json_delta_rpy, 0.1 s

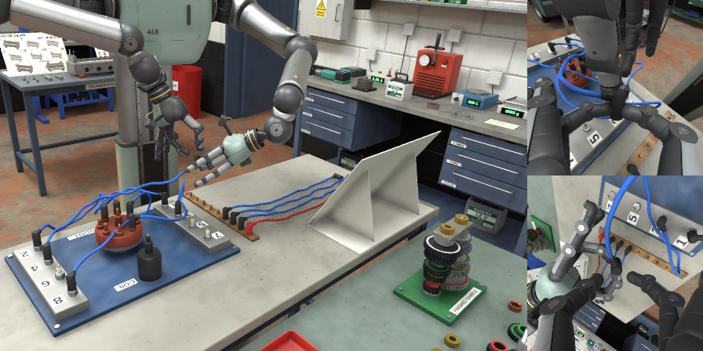R 456 -86 246, 28 40 -87, -76 -46 -46, 29, tips 0 -24 145, 23 103 129, 0 23 146, -23 103 129. L 470 -69 200, -52 -70 -49, -80 60 -1, 9, tips 0 16 129, 23 -84 143, 0 -11 131, -23 -78 145. Base. Camera 1455 -568 672, -74 53 -41, 56 82 6

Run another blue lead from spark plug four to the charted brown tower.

{"right": {"position": {"x": 2.1, "y": 2.2, "z": -5.0}, "rotation": {"roll": -1.0, "pitch": 1.5, "yaw": 0.2}, "grip": 0.22, "thumb": {"thumb_x": 0.0, "thumb_y": 2.1, "thumb_z": 0.0}, "middle": {"middle_x": 0.0, "middle_y": -2.0, "middle_z": 0.0}}, "left": {"position": {"x": -0.1, "y": -0.4, "z": 0.0}, "grip": 0.00}}
